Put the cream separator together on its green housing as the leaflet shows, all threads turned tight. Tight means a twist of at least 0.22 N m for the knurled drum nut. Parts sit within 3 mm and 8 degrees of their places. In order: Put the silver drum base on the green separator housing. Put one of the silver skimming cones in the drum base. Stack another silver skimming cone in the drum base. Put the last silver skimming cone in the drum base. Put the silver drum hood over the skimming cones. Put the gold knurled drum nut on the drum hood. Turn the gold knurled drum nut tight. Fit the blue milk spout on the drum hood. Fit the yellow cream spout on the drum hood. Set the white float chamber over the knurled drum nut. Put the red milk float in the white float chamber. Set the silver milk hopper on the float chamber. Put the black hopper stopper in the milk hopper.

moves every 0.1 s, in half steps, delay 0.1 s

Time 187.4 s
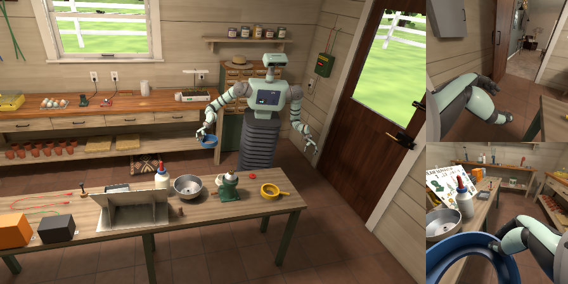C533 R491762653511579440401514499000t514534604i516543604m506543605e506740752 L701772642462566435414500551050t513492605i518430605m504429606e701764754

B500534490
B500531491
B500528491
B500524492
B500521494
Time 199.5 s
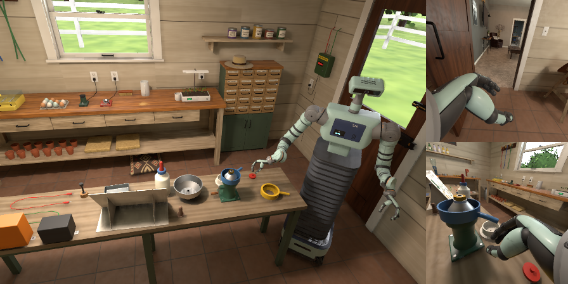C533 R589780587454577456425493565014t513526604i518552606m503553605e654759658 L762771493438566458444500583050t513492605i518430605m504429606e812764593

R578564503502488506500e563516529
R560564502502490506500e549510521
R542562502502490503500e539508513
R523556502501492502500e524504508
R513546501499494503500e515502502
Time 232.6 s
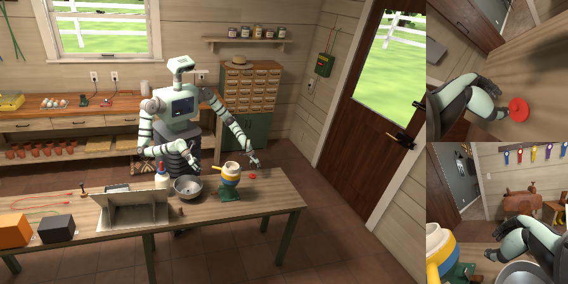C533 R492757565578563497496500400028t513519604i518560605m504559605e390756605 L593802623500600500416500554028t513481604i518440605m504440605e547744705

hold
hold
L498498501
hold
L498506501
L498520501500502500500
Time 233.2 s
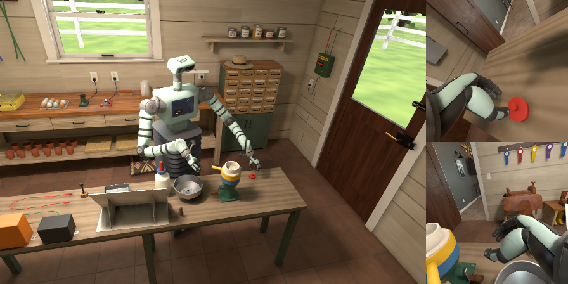C533 R492757565578563497496500400028t513519604i518560605m504559605e390756605 L593802623500600500416500554028t513481604i518440605m504440605e547744704

L497530499
L497532499
L498528501
L498524501
L498520501
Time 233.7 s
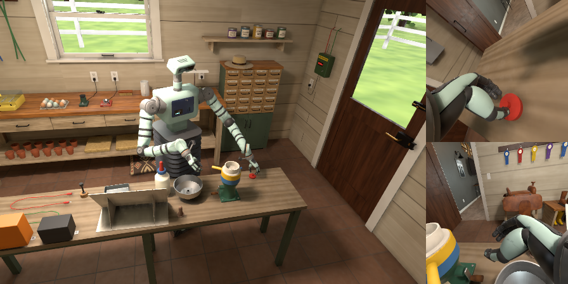C533 R492757565578563497496500400028t513519604i518560605m504559605e390756605 L593811623500600500416500554028t513481604i518440605m504440605e545746702

L498516501
L498512501
hold
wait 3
Lt500497500i500503500m500503500
Lt500495500i500505500m500505500
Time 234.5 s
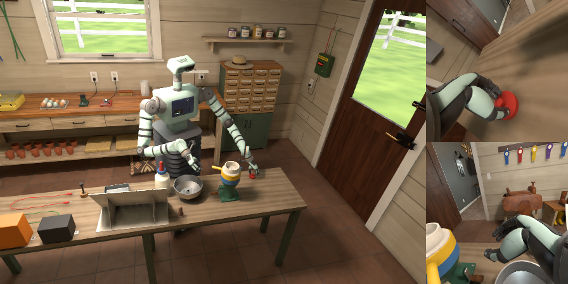C533 R492757565578563497496500400028t513519604i518560605m504559605e390756605 L593815623500600500416500554028t513481604i518440605m504441605e544746700

Lt500495500i500505500m500505500
Lt500496500i500505500m500505500
Lt500496500i500505500m500505500
Li500505500m500505500
Lt500496500i500505500m500505500
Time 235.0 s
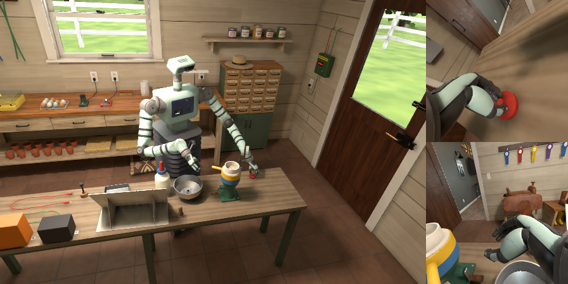C533 R492757565578563497496500400028t513519604i518560605m504559605e390756605 L593815623500600500416500554014t513475604i518448606m504448605e544746700

Lt500496500
Lt500496500
Lt500497499i500503499m500501499
Lt500493498i500505498m500503499
Lt501490496i499507497m500504498
L498490501t501492497i499505498m500503498
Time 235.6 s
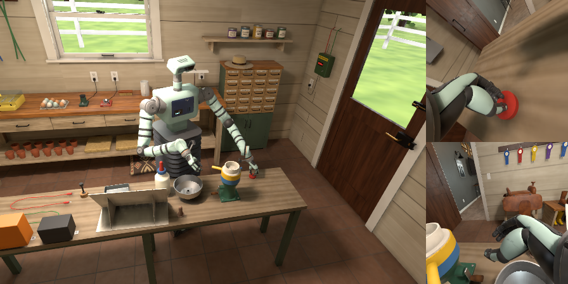C533 R492757565578563497496500400028t513519604i518560605m504559605e390756605 L593815623500600500416500554008t513472605i518452605m504451605e544746700

L498460501t500493498m500504499e514492515
L496424500
L492398495i500505499
L489384490t501491497i500506498m500504498
L482380483500498500500t501490497
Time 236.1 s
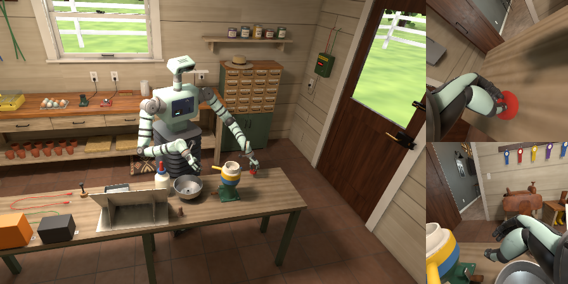C533 R492757565578563497496500400028t513519604i518560605m504559605e390756605 L592801622500600500416500554007t513472604i517453605m503452606e547744705

L475380475t501489497i500506498
L468384468m501504498e514478470
L461390461t500490497e512476455
L456394452503498501500i499506498m501505498
L448398448
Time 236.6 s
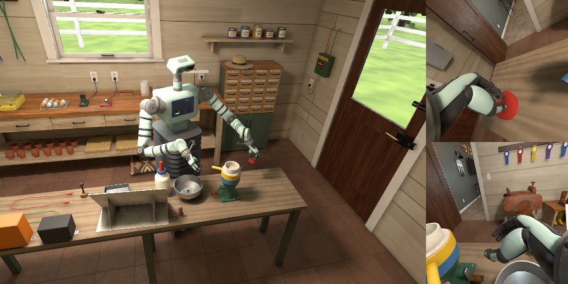C533 R492757565578563497496500400028t513519604i518560605m504559605e390756605 L585770615500600499416501554006t513471604i518453605m503452605e551739700

L442404442
L439412437500498500500
L434422433t500493498i500505498m500505498
L429432429t500494498i500504499m500504498
L423452423e463466415
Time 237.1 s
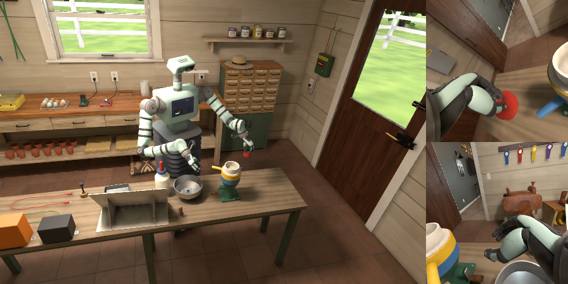C533 R492757565578563497496500400028t513519604i518560605m504559605e390756605 L569746598500600500415500552006t513471604i518453605m503452606e546734678

L418468419500498500500t500494498i499503499e459462420
L422486421t500493498i499504498
L426502428t500492497e465464444
L440522443t500490497i499505498m500505498e479468463
L462540462497500499500e484484479
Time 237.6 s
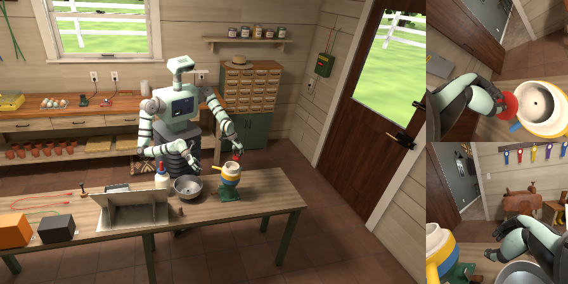C533 R492757565578563497496500400028t513519604i518560605m504559605e390756605 L548739576500600501414499551006t513472604i518453605m503452605e535724657

L482546483
L496544498i500506498
L500526504t500492498i500505499
Lt500494498i500504499m501504498
Lt500493498
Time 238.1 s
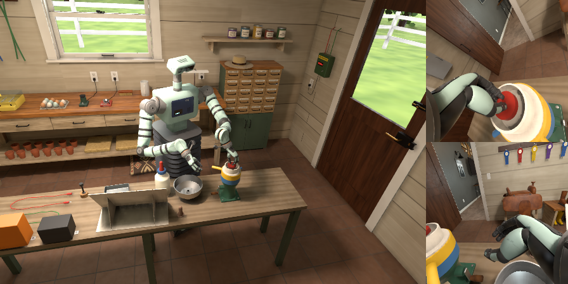C533 R492757565578563497496500400028t513519604i518560605m504559605e390756605 L543750571501600500414500551006t513471604i518453605m503452605e532723655

L501498502
Lt500493498
hold
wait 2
L499496506
hold
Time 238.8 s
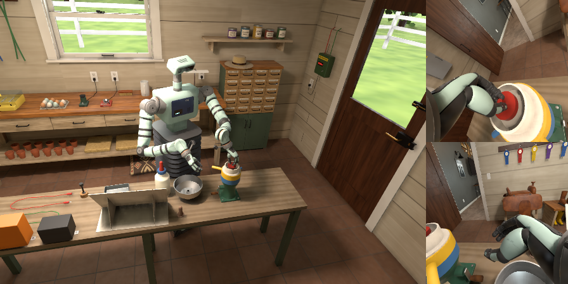C533 R492757565578563497496500400028t513519604i518560605m504559605e390756605 L543751571500600500414500551006t513472604i518454605m503452605e532724655

hold
hold
L499504503496500498500
L498512504493500497500
L498516504
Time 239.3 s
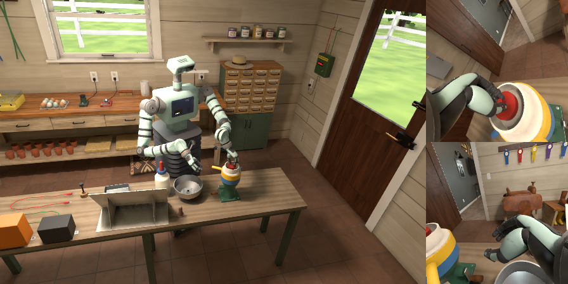C533 R492757565578563497496500400028t513519604i518560605m504559605e390756605 L543752571501600498414502551006t513472604i518454605m503452605e533724656

L499516503497500499500
L499514503
L499510503
L499506503
L499502503
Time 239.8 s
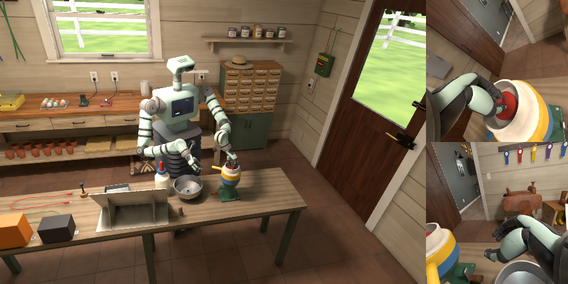C533 R492757565578563497496500400028t513519604i518560605m504559605e390756605 L543756571502600496414503551006t513472604i518454605m503452605e533727658

hold
hold
R473512498504512507500 Lt500495499i500502499m500503499
R445528492510526512500 L499496503t500498500i500501500m500501500
R429538488515536516500 Lt500501500i500499500m500499500
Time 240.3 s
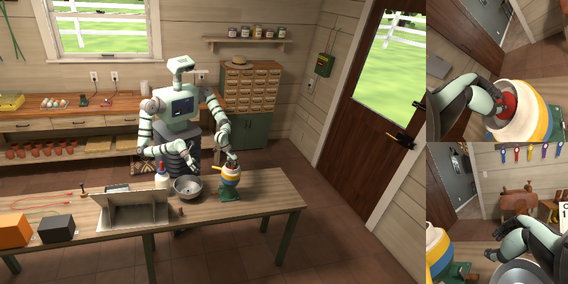C533 R488759564575565494490503401028t513519604i518560605m504559605e390757607 L543757571502600497414503551007t513472604i518453605m503452605e533727658

R418544486517542520500e499522548 L499494503t500501500i500499500m500499500
R415550485518546522500e504520547 Lt500502500i500498500m500498500
R417550484518546522500e513518546 Lt500502500i500497500m500497500
R424548484517542520500e518516540 Lt500505500i500493500m500493500
R433548488517538520500e521512534 L499492503t500504500i500493500m500495500
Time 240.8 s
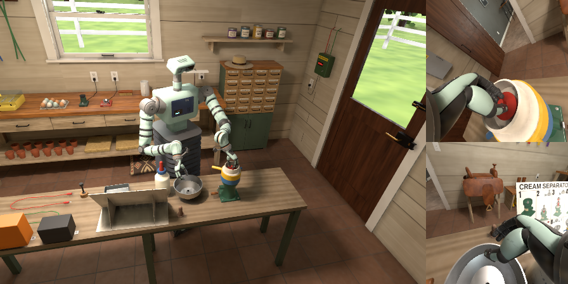C533 R465773559557580480451514414028t513519604i518560605m504559605e389762619 L543756571502600496414503551013t513475605i518450606m503449606e533727658

R444544490513534518500 L499462503t500501500
R455538493511530514500 L497432502498498501500
R468534494510526512500 L478418499488494510500e507476489
R479528497508520509500 L456420497476488522500e517472494
R490516499505512504500 L429448493467484530500e511488498
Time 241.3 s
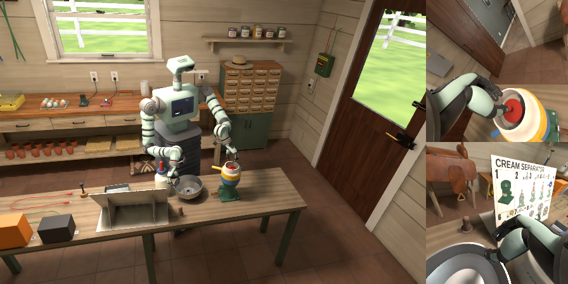C533 R452785556540589477428515433028t513519604i518560605m504559605e395765627 L539742570496599490412502548020t513477605i518444606m503444606e533724656

L410480488463482535500e500506504
L400496487462482538500e477532505
R499496503 L398504488461482539500
L397512487460480537500
R499496503 L400524487461482536500
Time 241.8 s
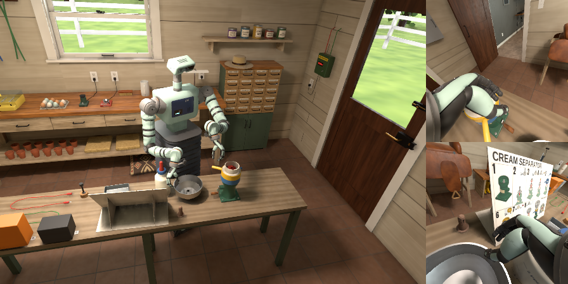C533 R451787556539589477425516436028t513519604i518560605m504559605e396765627 L513738565470583453407485534020t513477605i518444606m503444606e530728657

L412552492466484533500
L431578499472486527500e472552534
L460598504482492516500e488542538
L486608509491498508500e496532535
L500608512e501524532
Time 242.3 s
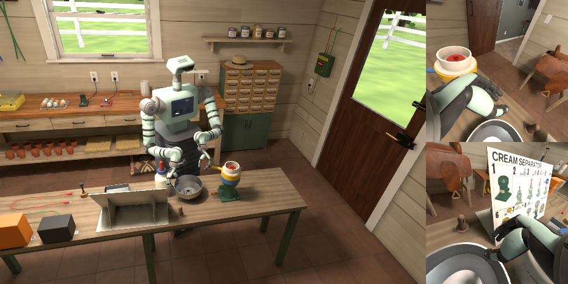C533 R451787556539589477425516436028t513519604i518560605m504559605e396765627 L494758563460560431409471528020t512477605i518444606m503444606e520743664

L507600515e502520525
L512586516e504516521
L513574518e503514519
L511558517e502510515
L510544515e503508512
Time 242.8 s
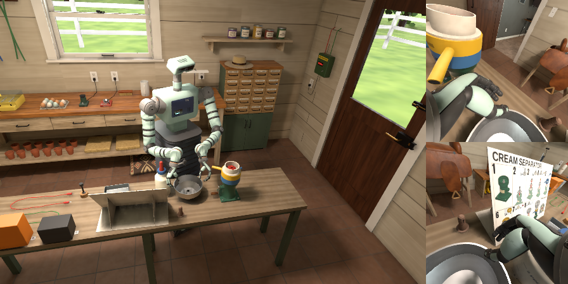C533 R451787556539589477425516436028t513519604i518560605m504559605e396765627 L496783566459559430409470528020t512477605i518444606m503444606e520748671

L506522510e502504506
hold
hold
hold
R503514501 L497514495t500503500i500497500m500497500
R505530497 L494528490499500498500
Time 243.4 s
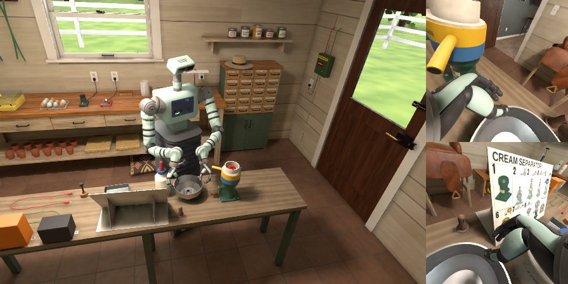C533 R451787556539589477425516436028t513519604i518560605m504559605e396765627 L497787567459559431409470528020t512477605i518444606m503444606e521749673

R505532497501500502500 L494532490t500503500
R503530498e493498488 L495530492
R504528500 L494526494
R503524501 L496524498
R501518502 L497520499
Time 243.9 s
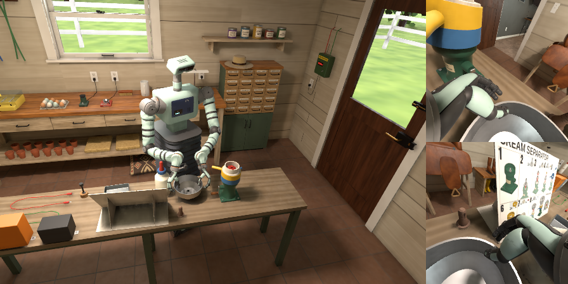C533 R452796555538590478425515436028t513519604i518560605m504559605e395764625 L495796564459559430409471529026t512480605i518441606m503442606e516749670

R501514502 L497516499
R501506502
R501500502
hold
hold
